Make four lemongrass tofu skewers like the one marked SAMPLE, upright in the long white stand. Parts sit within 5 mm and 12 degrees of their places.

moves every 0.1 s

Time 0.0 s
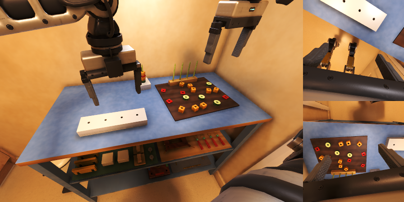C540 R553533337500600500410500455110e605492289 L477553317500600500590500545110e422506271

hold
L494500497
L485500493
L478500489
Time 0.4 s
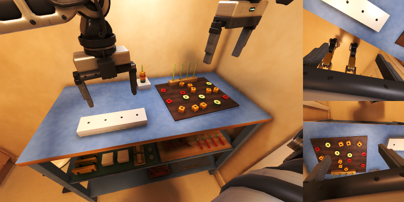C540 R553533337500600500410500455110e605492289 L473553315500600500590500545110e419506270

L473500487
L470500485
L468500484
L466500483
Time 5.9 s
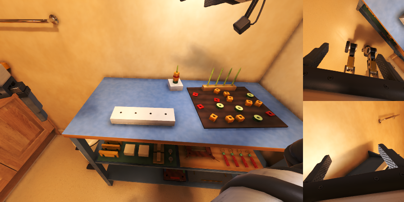C540 R531498364435517574424487436110e618513280 L424553291500600500590500545110e383513233

R481477503518493518500
R482491504513492517500
R483504505508491515500e498513511
R482514503505489511500e497510511
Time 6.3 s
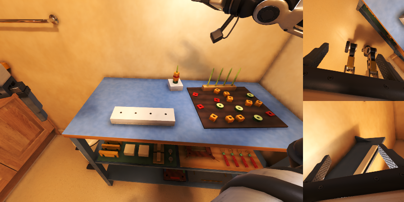C540 R523496365425488565437482425110e618521285 L424553291500600500590500545110e383513233

R481520498504488507500e496509511
R480523492505487504500e497511510
R477523484507484500500e497511509
R476519474511482497500e497508508
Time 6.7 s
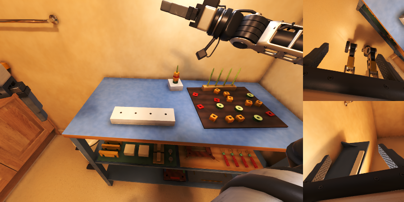C540 R513505360413480545456488411110e617525289 L424553291500600500590500545110e383513233

R475518465514481495500e498509508
R476514457518479493500e497509507
R478514451522478490500
R481518448525479488500
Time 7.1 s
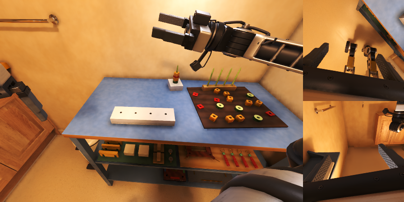C540 R503512340402483510487520403110e615529292 L424553291500600500590500545110e383513233

R485521447527479486500
R490526450529479485500
R495531456529480483500
R500536463529481482500e496504508
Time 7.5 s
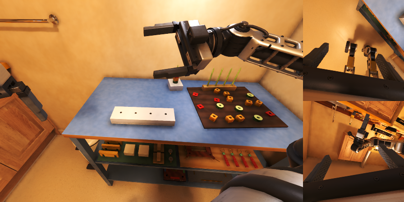C540 R499524319403511477525558422110e614532295 L424553291500600500590500545110e383513233

R505540472528482481500e495500507 Le501498500
R509543481527485480500
R513544489528487478500
R516541498526489478500
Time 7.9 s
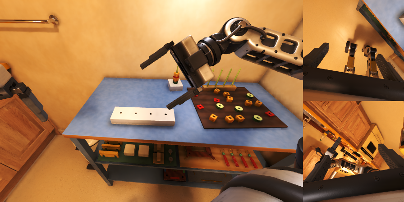C540 R504543312419551469559570459110e612533298 L424554291500600500590500545110e383513233

R519536507525491478500e495499508 Le501500500
R521532514524494478500
R523527520524496478500
R524522524523497479500
